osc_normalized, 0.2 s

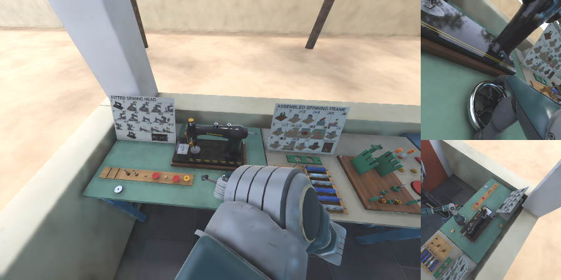R 197 -393 12, 0 0 -100, 10 -99 0, 96, tips 15 -18 120, 21 113 119, 4 113 122, -13 111 120, -28 106 101. Base. Head -57 50. Camera 91 -68 796, 35 -53 -77, -84 -55 0

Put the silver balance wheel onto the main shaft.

[0.000, 0.000, 0.000, 0.000, 0.000, 0.000, -1.00, 0.000, 0.027, 0.003, 0.000, -0.022, 0.012, -0.001, -0.024, 0.007, -0.002, -0.031, 0.006, 0.000, -0.009, 0.001, 0.000, 0.000, 0.000, 0.000, 0.000]
